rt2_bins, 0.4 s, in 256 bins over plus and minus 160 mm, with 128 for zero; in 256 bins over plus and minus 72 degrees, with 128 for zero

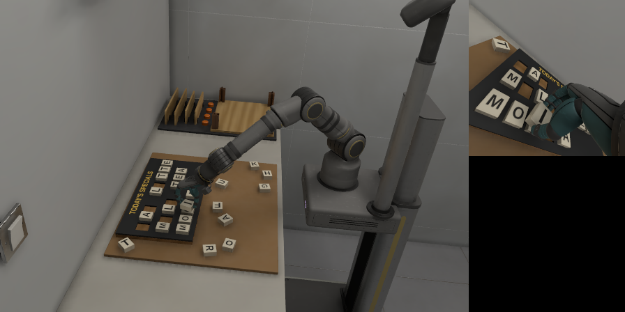R 574 215 81, -1 -1 -100, 95 -30 -1, 34, tips 12 13 105, 17 60 106, 4 60 106. Base. Camera 394 1312 939, 3 -86 -52, -100 -7 6

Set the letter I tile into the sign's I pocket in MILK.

0 167 146 120 128 128 151 194 129 131 126 128 126 127 128 128 128 128 128 128
